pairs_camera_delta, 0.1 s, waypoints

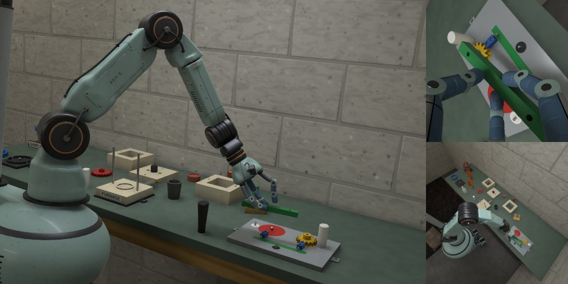R 160 184 1347, 54 84 0, -79 51 33, 24, tips 0 -27 147, 15 8 147, -14 8 147. Base. Camera 606, 7 -97 -23

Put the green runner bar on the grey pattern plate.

position x=+24 y=+36 z=-12 rotation rx=+0.0 ry=+13.0 rz=-0.7 grip=-14 thumb thumb_x=+0 thumb_y=+0 thumb_z=+0 index index_x=-11 index_y=-1 index_z=-5 middle middle_x=+12 middle_y=-2 middle_z=-5 | base forward=+1 left=+1 turn_left=+0.0
